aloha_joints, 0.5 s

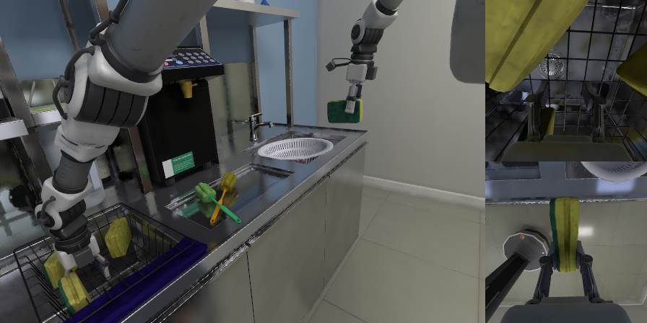R joints 109 -17 57 13 -44 -38, 701 -53 453, 10 10 -99, 72 -70 0, 26. L joints 59 46 33 39 -35 -28, 392 729 152, 7 6 -100, 71 -70 1, 57. Torso joints 817. Camera -106 347 610, 94 -3 -35, -7 -99 -9
[1.035, 0.794, 0.582, 0.688, -0.611, -0.482, 0.60, 1.895, -0.304, 0.993, 0.231, -0.776, -0.660, 0.27, 0.817]

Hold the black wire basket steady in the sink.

[1.520, 0.957, 1.092, 0.188, -0.368, -0.330, 0.50, 1.897, -0.304, 0.997, 0.233, -0.773, -0.662, 0.25, 0.818]
